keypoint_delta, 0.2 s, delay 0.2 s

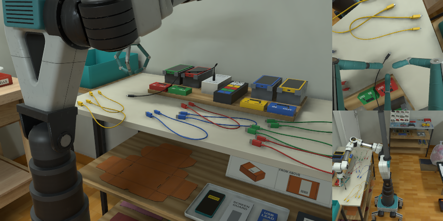R -146 322 1199, 0 100 0, 6 0 100, 28, tips 0 -20 167, 18 10 167, -17 10 167. Base. Camera 403, 0 36 93, 100 0 0

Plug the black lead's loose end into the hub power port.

R502516501501500496505499505t500500500i500500500m500500500 B500500500
